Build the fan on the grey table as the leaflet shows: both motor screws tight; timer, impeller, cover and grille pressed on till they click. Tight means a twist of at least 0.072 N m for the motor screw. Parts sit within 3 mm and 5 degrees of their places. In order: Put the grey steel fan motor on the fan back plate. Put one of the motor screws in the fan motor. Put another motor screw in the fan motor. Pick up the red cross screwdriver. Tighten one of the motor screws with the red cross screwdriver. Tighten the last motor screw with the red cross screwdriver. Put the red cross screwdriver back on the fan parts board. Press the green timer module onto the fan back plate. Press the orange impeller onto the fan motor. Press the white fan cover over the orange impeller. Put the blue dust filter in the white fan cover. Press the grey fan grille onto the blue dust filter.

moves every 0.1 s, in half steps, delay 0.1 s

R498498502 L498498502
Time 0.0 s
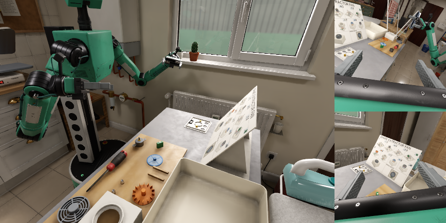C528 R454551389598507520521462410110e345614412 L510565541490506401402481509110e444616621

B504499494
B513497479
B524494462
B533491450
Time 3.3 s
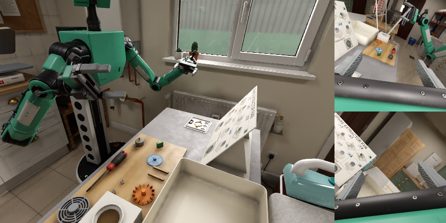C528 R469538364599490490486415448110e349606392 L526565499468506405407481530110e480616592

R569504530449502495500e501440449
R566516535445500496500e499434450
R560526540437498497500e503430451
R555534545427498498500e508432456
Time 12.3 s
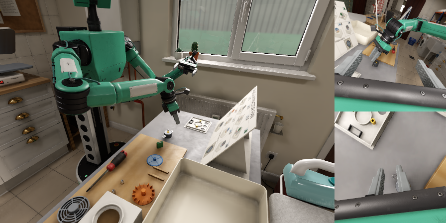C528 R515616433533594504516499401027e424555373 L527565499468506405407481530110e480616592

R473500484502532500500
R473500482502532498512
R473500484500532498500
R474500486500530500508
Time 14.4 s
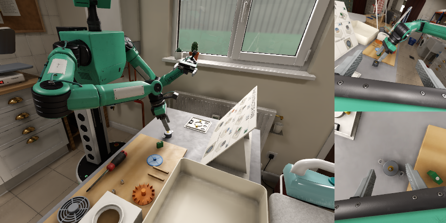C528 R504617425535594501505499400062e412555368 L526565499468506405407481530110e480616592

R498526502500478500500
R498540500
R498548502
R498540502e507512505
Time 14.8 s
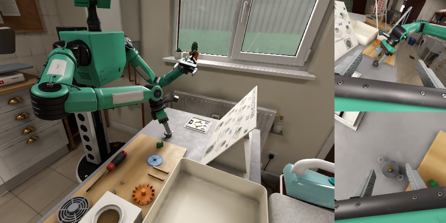C528 R504624425535594506518499402062e412558369 L527565499468506405407481530110e480616592

R498524502
R498510502
hold
hold
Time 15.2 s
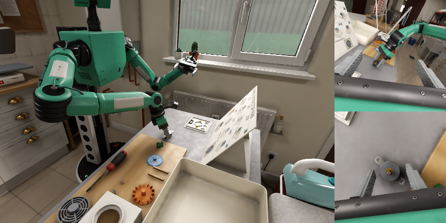C528 R504629426535594506518499402062e412559369 L527565499468506405407481530110e480616592

R498498500500498500460
R498498500500498500460
R498498502500500500460
R498498502500500500490
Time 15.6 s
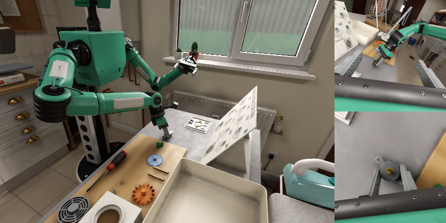C528 R504629425535594506519499402039e412559369 L527565499468506405407481530110e480616592

R498498502500500500490
R498498502500500500490
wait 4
R500484500
R500466502
R509444509
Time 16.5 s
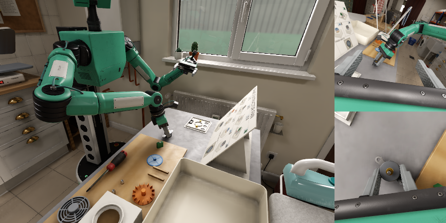C528 R504626425535594506519500402039e412557369 L527565499468506405407481530110e480616592

R523434519500496500500
R548452536500492500500
R570478549500488498500
R581494557500486498500e587500546
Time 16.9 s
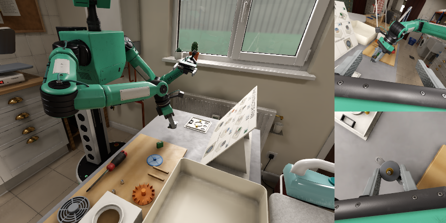C528 R515617433534594508524500403039e423555373 L526565499468506405407481530110e480616592

R581496557500486500500e584504551
R579496557500488500500e581504555
R579498557500488498500
R581498555500488498500
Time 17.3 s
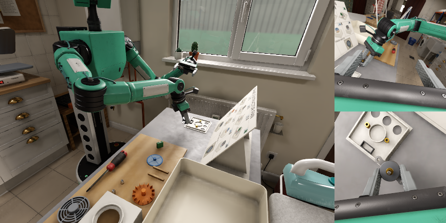C528 R531617443533594511533500406039e436556381 L527565499468506405407481530110e480616592

R578502553500490498500
R565510545500494498500
R547516534500496498500
R523520517
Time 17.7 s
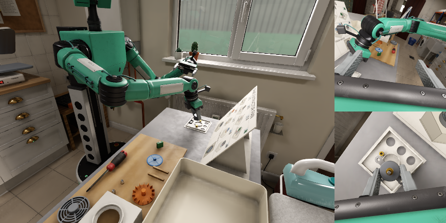C528 R547619454532594513539500408039e451557395 L527565499468506405407481530110e480616592

R505520503
R498512498
hold
hold
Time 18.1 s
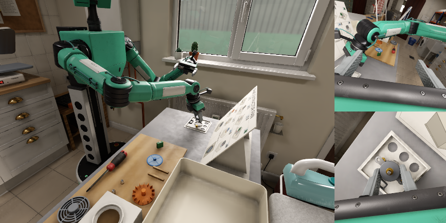C528 R550623456532594514540500408039e454560399 L527565499468506405407481530110e480616592

hold
hold
R496498499
R495496497
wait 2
R498498500
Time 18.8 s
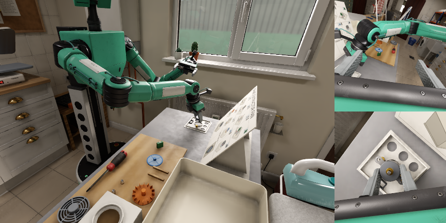C528 R549623455532594514540500408039e453559399 L527565499468506405407481530110e480616592

hold
R498502498
R497510496502500498500
R497518496
R498518498
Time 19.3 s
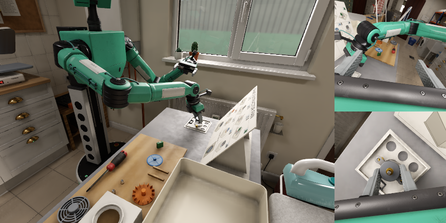C528 R549625454533593514540500408039e453560398 L527565499468506405407481530110e480616592

R498516500
R498510500
R498504500
hold
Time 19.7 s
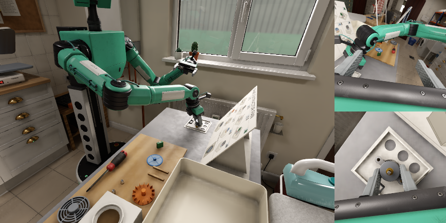C528 R549628454533593514540500408039e453563399 L527565499468506405407481530110e480616592

hold
R498500500500500500513
hold
hold
hold
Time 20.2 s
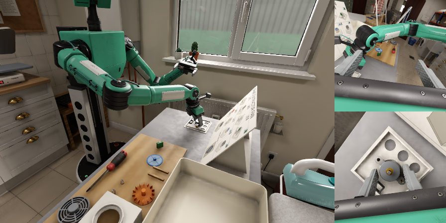C528 R549629454533593514540500408052e453563399 L527565499468506405407481530110e480616592

hold
hold
R498482500
R496464499
R488442488
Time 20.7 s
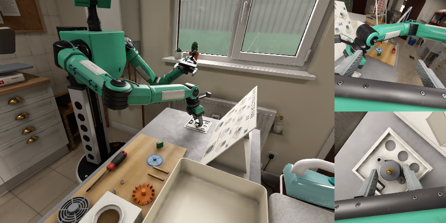C528 R549626454533593514540500408052e453562399 L527565499468506405407481530110e480616592

R476434475500502502497
R456454450499504506500
R439484428497504508497
R432496419497504508500
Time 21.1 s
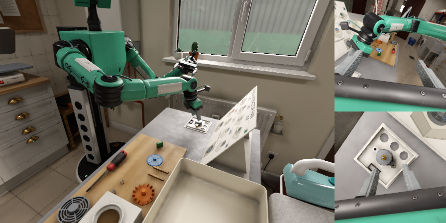C528 R542616446531594513538500407046e448556392 L527565499468506405407481530110e480616592

R431498417497504508500
R431500417497504508500
R430500419497506508495e439484454
R430500419497506508500
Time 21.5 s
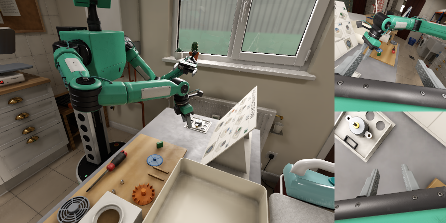C528 R527616428525596510535501406041e434555379 L527565499468506405407481530110e480616592

R432498419497504508497
R432500419497504510500
R432500419497504510500
R430500419497504508500
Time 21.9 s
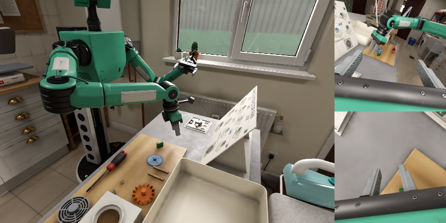C528 R510616407518598507531501405038e415551368 L527565499468506405407481530110e480616592

R432498419495506509495
R432498421497506508500
R432498421497504508500
R432498419495504509500e443482486
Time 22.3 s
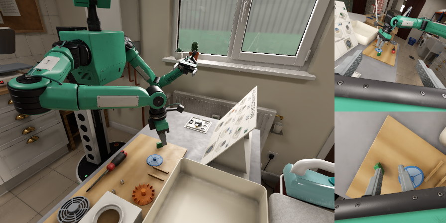C528 R494616389512599504527501404033e399549363 L526565499468506405407481530110e480616592

R432498419497506508495
R432498421497506508500
R432500421495506509500
R432500421497506508500
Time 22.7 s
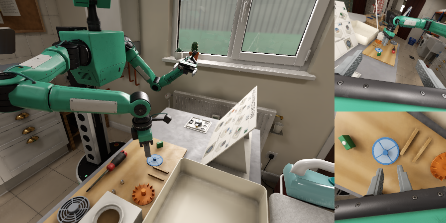C528 R479616371506600501522500403028e385546361 L526565499468506405407481530110e480616592

R434500423497504508497
R439502430497504507500
R449502443497502505500
R464502461499502504500
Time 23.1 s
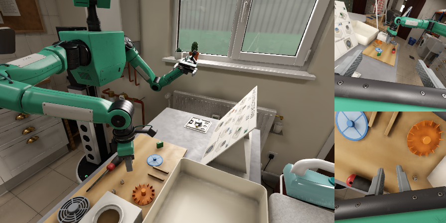C528 R467617356502600500520500402025e376545361 L526565499468506405407481530110e480616592

R478502477
R491500491
R496498499
hold
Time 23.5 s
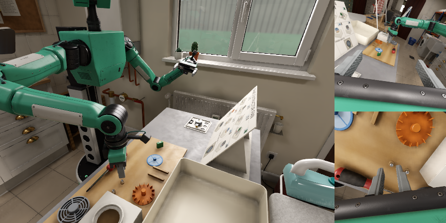C528 R463618351500600500519500402025e372545361 L527565499468506405407481530110e480616592

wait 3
R501498504
R501498506
hold
hold
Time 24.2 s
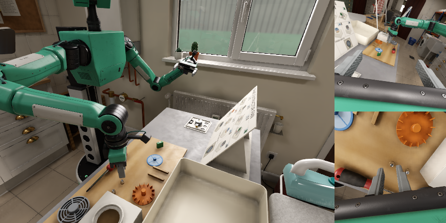C528 R463618352500600500519500402025e372545361 L526565499468506405407481530110e480616592

hold
R494504499
R491516493
R491530495
R496538501
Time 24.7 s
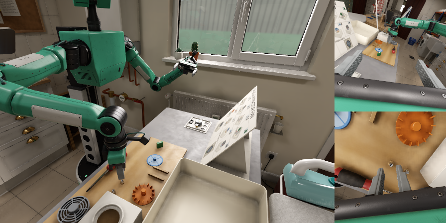C528 R462620351500600500519500402025e372545361 L526565499468506405407481530110e480616592

R500532502
R500522502
hold
hold
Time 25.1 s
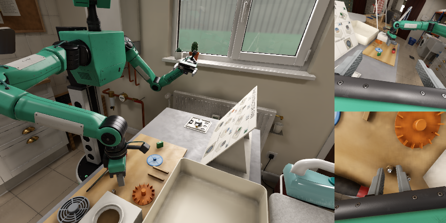C528 R462627350500600500519500402025e373547361 L527565499468506405407481530110e480616592

R498496502498500500475
R498498502
hold
hold
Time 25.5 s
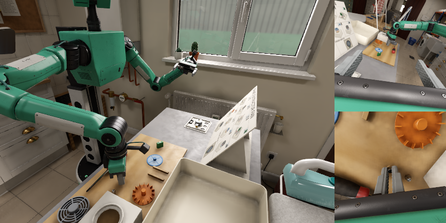C528 R462627350500600499519499402008e373547361 L526565499468506405407481530110e480616592

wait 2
R498482502
R501464504
R505438509500498498500
R511422519500496500500e504478497
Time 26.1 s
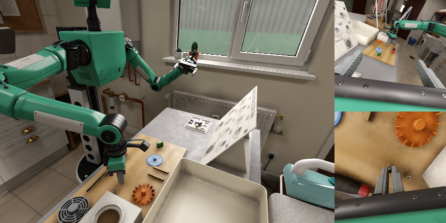C528 R462624351500600499519499402008e373546361 L527565499468506405407481530110e480616592

R528434542500490500500e526484498
R550454566500486500500
R559478576500484502500
R564492582500482500500
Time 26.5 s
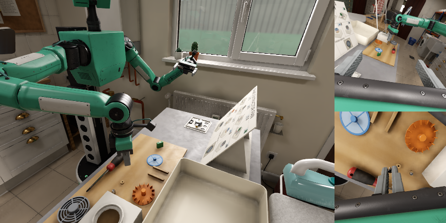C528 R470610361500600499527499404008e380544361 L526565499468506405407481530110e480616592

R564496582500480500500
R563496584500480500500
R563498584500482500500
R563498584500482498500
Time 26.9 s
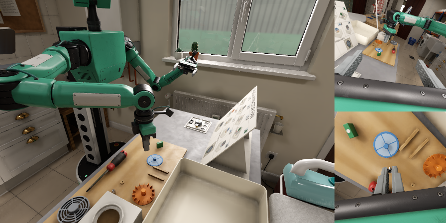C528 R485610379500600499541499409008e397546363 L526565499468506405407481530110e480616592

R562498582500482498500e582500521
R562498582500482500500
R564496582500482500500
R562498582500480500500
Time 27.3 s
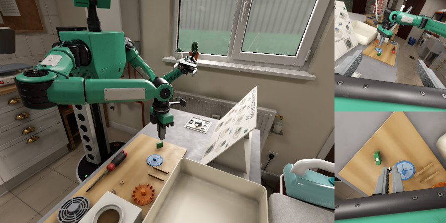C528 R498610394500600499552499415008e410546366 L526565499468506405407481530110e480617592

R562498582500480498500
R562498582500482498500
R562498582500482498500
R562498582500482498500
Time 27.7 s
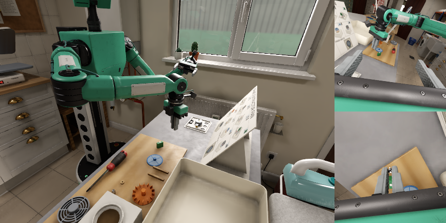C528 R513610412500600499564499423008e429548375 L527565499468506405407481530110e480616592

R562496582500482500500
R562496580500482500500
R562498580500482498500
R562498582500482498500
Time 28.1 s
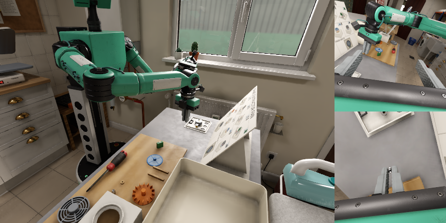C528 R528610430500600499574500433008e446548388 L527565499468506405407481530110e480616592

R562498582500480498500
R562502580500482498500
R562510578500484498500
R557522573500484498500
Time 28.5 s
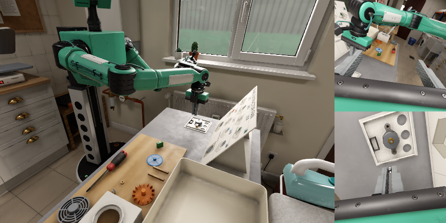C528 R544611450500600499584500446008e464549410 L527565499468506405407481530110e480617592

R544538556500490498500
R527548536500496498500
R510544517500498498500
R501530504
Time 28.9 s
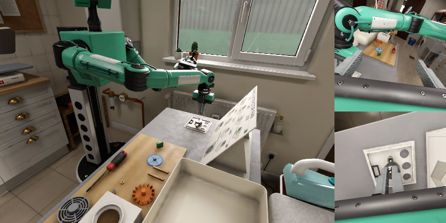C528 R553619462500600499588499452008e469554423 L527565499468506405407481530110e480617592

R498514498
hold
hold
hold
hold
